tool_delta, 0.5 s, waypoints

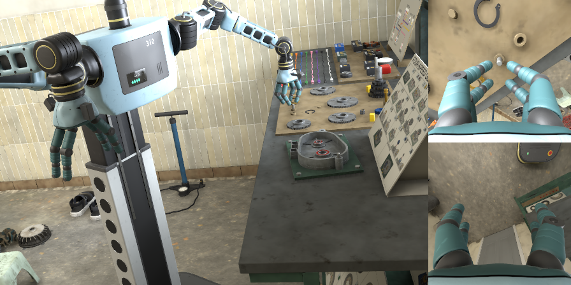R -317 362 905, 0 100 0, 62 0 78, 112, tips 19 -66 131, 19 66 131, -19 66 131, -19 -66 131. L 208 628 1884, 0 100 0, -82 0 -57, 22, tips 18 19 131, 19 -19 131, -19 -19 131, -19 19 131. Base. Camera 677, -6 37 93, 99 16 0

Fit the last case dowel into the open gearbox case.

R500500500 L500500513500500499499i500500500m500500500r500500500 B500500500
